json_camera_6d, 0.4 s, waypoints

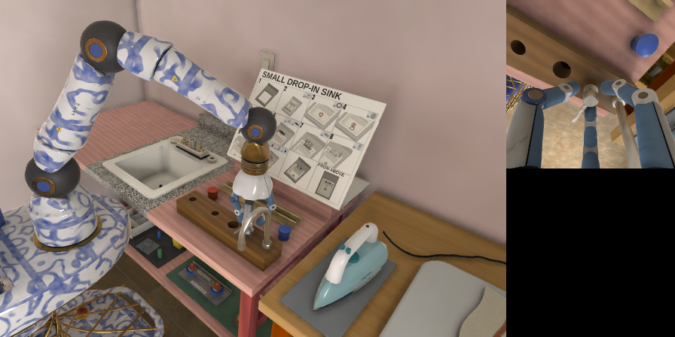R -8 128 829, -7 86 51, 76 38 -53, 33, tips 0 -25 147, 21 12 147, -21 12 147. Base. Camera 1340, 6 -86 -51
{"arm": {"position": [-0.008, 0.128, 0.829], "rotation": [0.645, -0.349, 0.680, 0.761, 0.378, -0.528], "gripper": 0.033, "thumb": [0.000, -0.025, 0.147], "index": [0.021, 0.012, 0.147], "middle": [-0.021, 0.012, 0.147]}, "base": [0.000, 0.000, 0.000]}

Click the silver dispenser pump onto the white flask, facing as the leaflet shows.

{"arm": {"position": [-0.009, 0.146, 0.839], "rotation": [0.645, -0.350, 0.679, 0.761, 0.377, -0.528], "gripper": 0.033, "thumb": [0.000, -0.024, 0.146], "index": [0.021, 0.013, 0.147], "middle": [-0.022, 0.012, 0.147]}, "base": [0.000, 0.000, 0.000]}
